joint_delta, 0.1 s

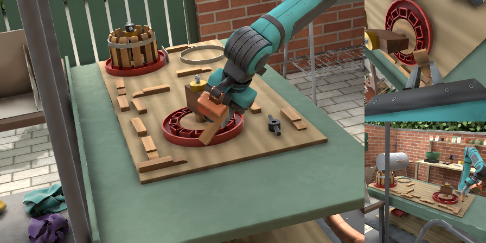R joints -42 1 104 -31 75 -9, 586 323 100, 36 -35 -87, -76 43 -49, 25. Base. Camera 521 1639 711, 11 -90 -42, -99 -6 -12

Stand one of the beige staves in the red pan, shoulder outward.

R500563429450656319475 B500500500
